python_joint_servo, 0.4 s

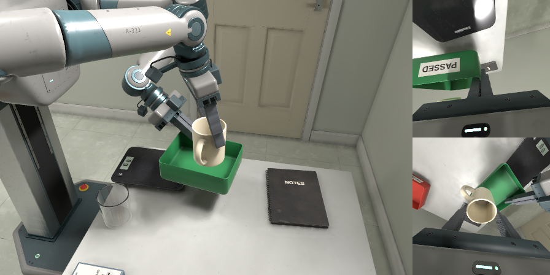R joints 122 43 -116 101 106 -70 24, 656 -242 253, 22 11 -97, -47 88 0, 78. L joints 96 1 -111 114 37 -87 115, 612 -120 121, 78 -13 -62, 17 99 0, 2. Torso joints 636. Camera 754 -859 700, -15 79 -60, 98 19 0
right.servo_j([2.128, 0.755, -2.025, 1.761, 1.845, -1.224, 0.420])
right.gripper.move(0.078)
left.servo_j([1.680, 0.018, -1.933, 1.996, 0.644, -1.514, 2.003])
left.gripper.move(0.002)
torso.move(0.636)

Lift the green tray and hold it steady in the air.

right.servo_j([2.140, 0.670, -2.012, 1.804, 1.852, -1.202, 0.542])
right.gripper.move(0.068)
left.servo_j([1.692, 0.032, -1.927, 2.059, 0.630, -1.506, 1.989])
left.gripper.move(0.000)
